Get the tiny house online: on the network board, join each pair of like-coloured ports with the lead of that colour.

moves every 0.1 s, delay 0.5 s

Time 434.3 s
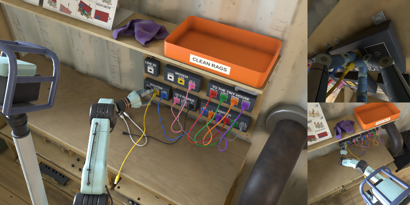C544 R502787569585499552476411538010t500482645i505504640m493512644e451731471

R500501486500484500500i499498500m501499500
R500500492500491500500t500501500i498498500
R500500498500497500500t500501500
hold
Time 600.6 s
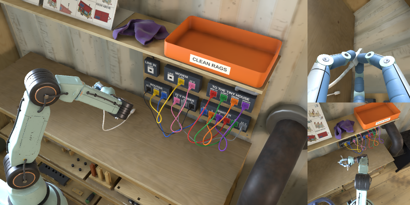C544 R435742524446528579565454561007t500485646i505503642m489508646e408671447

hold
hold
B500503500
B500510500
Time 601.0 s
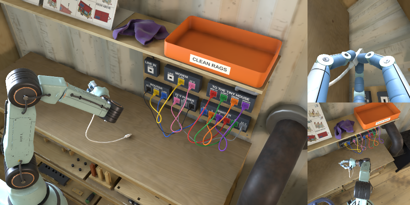C544 R432736518452526584570453554007t500485646i505503642m489508646e398667441

B500519500
B500526500
Rt500510495i500498499m505490496 B500529500
B500531500
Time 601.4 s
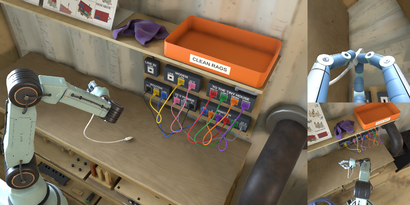C544 R432736519452526584570453554007t500485646i505503642m488508646e398667441

R501500500 B500531500
B500529500
B500523500
B500517500
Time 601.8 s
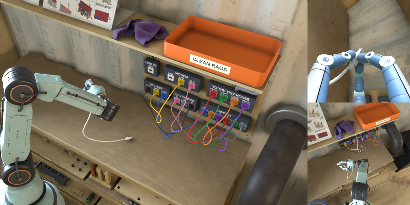C544 R426736522452526584570453554007t500485646i505503642m488508646e392667445

B500509500
hold
hold
hold
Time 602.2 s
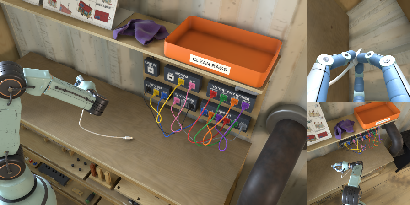C544 R415736529452526584569453554007t500485646i505502641m488508646e381667452

hold
hold
hold
Ri499500500m505489495
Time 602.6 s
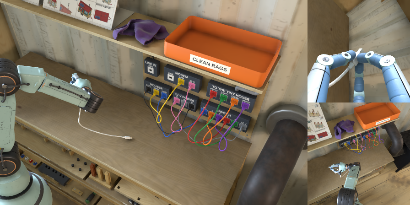C544 R410736532452526584569453554007t500485646i505502641m488508646e377667454

hold
hold
hold
hold
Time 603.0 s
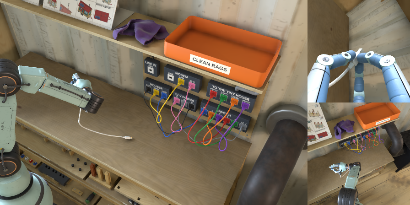C544 R411736532452526584569453554007t500485646i505502641m488508646e377667454

R510501502500501500500
R521503504499503500500
R532506506497507500500
R540507508495512499500
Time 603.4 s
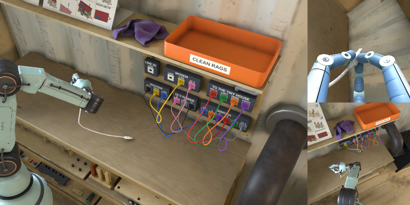C544 R411736532452526584570453554007t500485646i505502642m488508646e377667454

R548509510494518499500i498499499m506489495
R552510512493523499500t500512494i497498498m507488494
R552510512491525498500i495497497m509487493
R550510512491525498500t500513493m510486492
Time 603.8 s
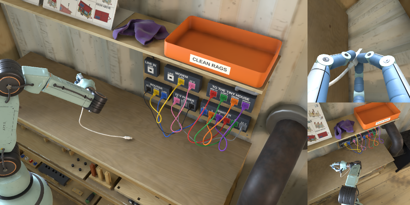C544 R417737533455527585571453553007t500485646i505502642m488508646e380668455

R549510513491526498500
R549509514491526498500m509486493
R549509516491526498500
R550509519491526499500
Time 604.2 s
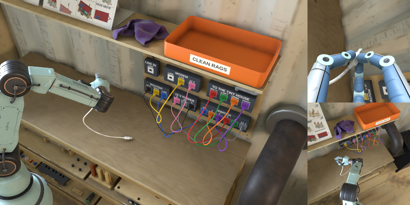C544 R439741538479536591583457535007t500485646i505502641m488508646e384670456

R550509522492524499500
R547508524493520498500
R540506524495514498500
R531503523498509499500
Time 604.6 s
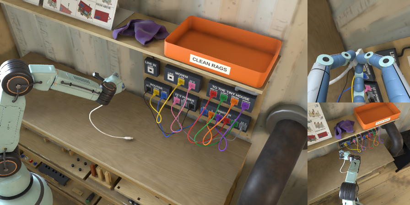C544 R461745544514547587590458509006t500485646i504501641m488507646e385671458

R523502520499505499500
R515501516t500514493i497499498m509486492
R507500510t500512494i499500500m507488494
Rt500510495i502502501m505490495
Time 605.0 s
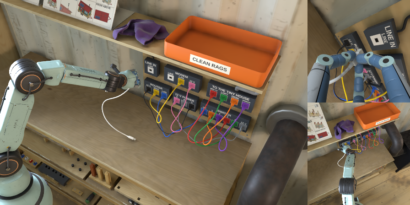C544 R483749553540556573589456485006t500485646i504501641m488507646e391675466

hold
hold
Rm506490495
hold
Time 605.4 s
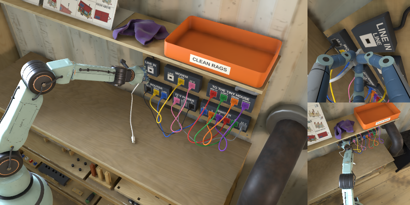C544 R492750561544557569587455481006t500485646i504501641m488507646e398681472

Rt500509496i499500500m505492497
R502499506499499499500t500506497i502501502m503494498
R506497517496498498500m503495498
R507497519495498498500t500507497i501500501m504493497
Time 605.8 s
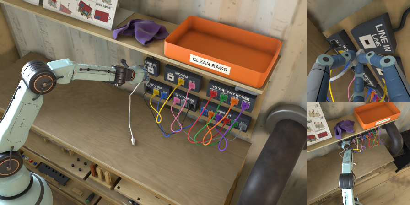C544 R492750561545556569587455481008t500485646i506503642m488508646e398682473

R505499511t500505498i502501501m503494498
R502501503500500499500
R502501500m503495498
R502501501
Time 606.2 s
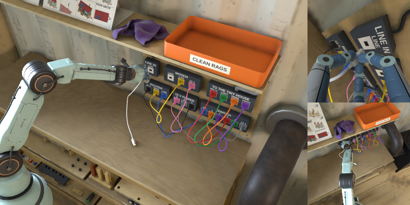C544 R493749563544557569587454482009t500485646i506504643m487508646e398682473

R502501501
R501501501
R501501501
hold
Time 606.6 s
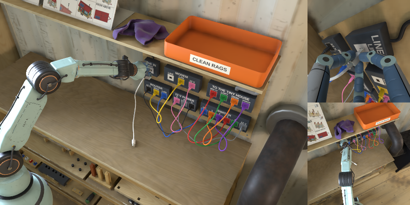C544 R495749567545558568586452485010t500485646i508505644m487508646e400685476

R501500502
Rt500506497i499500499m504494497
R502499503t500507497i498499499m505493497
Rt500508496i497498498m506493496
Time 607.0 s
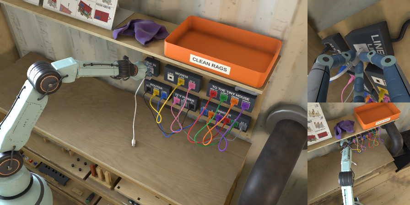C544 R495750568545558568586451485011t500485646i508505644m487508646e401686477

Rt500509496i496498498m508493496
Rt500510495i496497497m509493495
Rt500511495m510493495
Ri497498498
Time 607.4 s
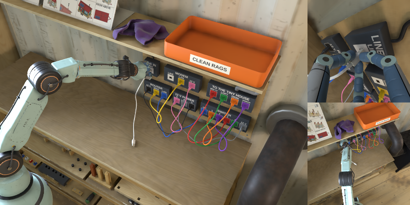C544 R496750568545558568586451485010t500485646i508505644m487508646e401686477

hold
Ri498499499
hold
R499500499i497498499m510492494
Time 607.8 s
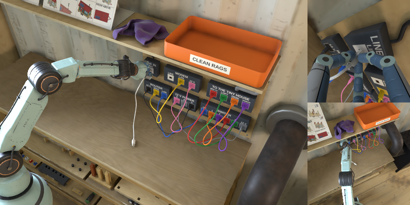C544 R496749568545558568586451485008t500485646i506503642m487507646e401687477

R498500497
R499500497499499501500t500509495i499499499m508492495
R500500497498499501500t500507496i501500500m505492496
R501500499
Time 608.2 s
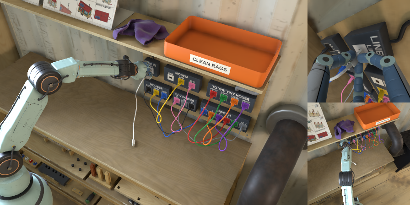C544 R496749568545558568586451485008t500485646i505503642m488507646e401686477

R501500501
R501500502m504492497
R501500502
R501500502
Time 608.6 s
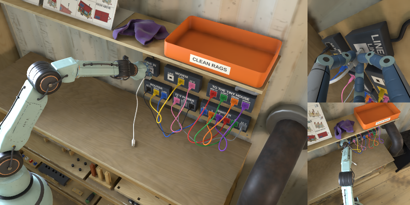C544 R495749567544559568587452486007t500486646i505503642m489509646e401686476

R501501502
hold
R501500502t500509496i498499499m506492496
R502500502t500510495i496499498m508491495
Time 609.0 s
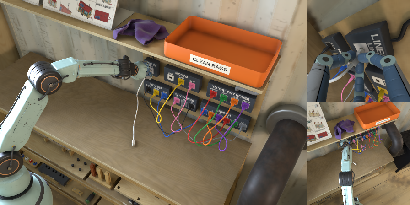C544 R496749567544560567587452486008t500485646i506503642m489508646e401686477

R502501502t500511495i495498498m509491494
R502501503
hold
R502500503t500512494i496499498
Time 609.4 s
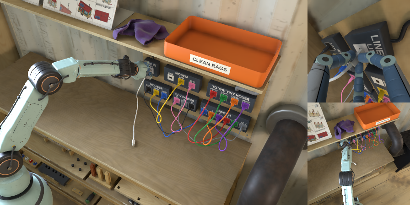C544 R496749568544560567587452486008t500485646i506503642m488508646e402687477

hold
hold
hold
Rt500513494i496498498m510492494
